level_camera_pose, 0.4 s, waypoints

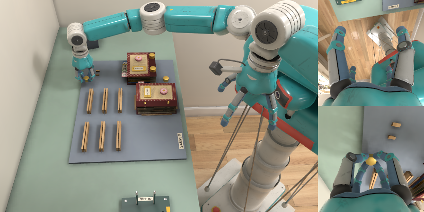R -281 838 885, 0 100 0, 84 0 -54, 18, tips 0 -15 123, 15 0 122, 0 16 123, -16 0 123. L 215 486 432, 0 100 0, -65 0 76, 126, tips 0 73 123, 73 0 123, 0 -73 123, -73 0 123. Base. Camera 883, 2 75 66, 100 -3 0
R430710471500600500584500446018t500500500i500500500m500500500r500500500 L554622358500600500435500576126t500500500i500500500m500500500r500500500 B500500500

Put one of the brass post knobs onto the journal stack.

R446704464500600500597500476003t500516491i480500488m499476486r524500486
